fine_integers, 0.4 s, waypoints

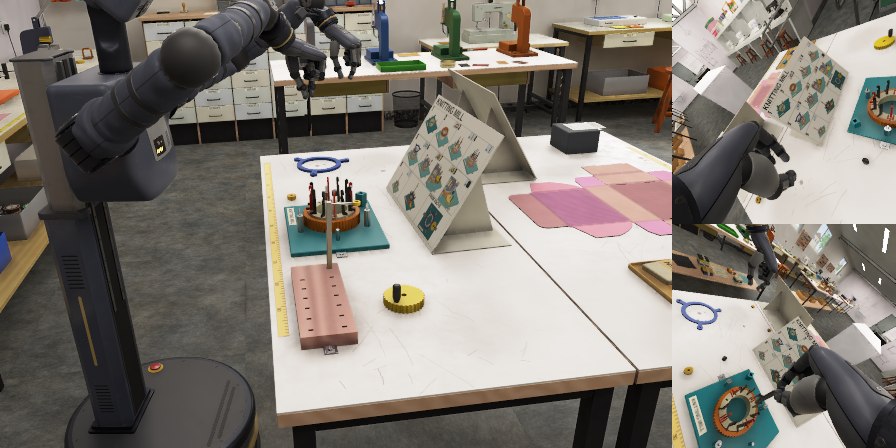R 468 39 342, 8 7 -99, 72 68 10, 0, tips 15 40 124, 16 55 126, 7 45 65, -10 42 58, -21 41 52. L 546 376 317, 0 0 -100, -91 42 0, 5, tips 16 -32 124, 16 -61 125, 6 -44 74, -9 -40 65, -21 -39 59. Base. Camera 597 -1322 629, -5 91 -41, 100 4 -3
46793,3880,34199,12261,28432,1474,0,1472,4019,12446,1618,5466,12554,663,4496,6469,-966,4168,5774,-2128,4113,5226,54568,37574,31729,-16909,26453,-26,533,1556,-3201,12397,1575,-6103,12538,582,-4365,7420,-939,-3975,6537,-2138,-3874,5928,0,0,0

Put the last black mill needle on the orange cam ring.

47584,8778,24534,14283,27414,1181,0,1564,4753,12224,1695,4773,12323,661,4499,6463,-979,4113,5822,-2093,4051,5287,54581,37563,31734,-16909,26458,-35,492,1554,-3188,12399,1563,-6113,12485,571,-4372,7430,-940,-3978,6550,-2085,-3871,5909,-4,1,4
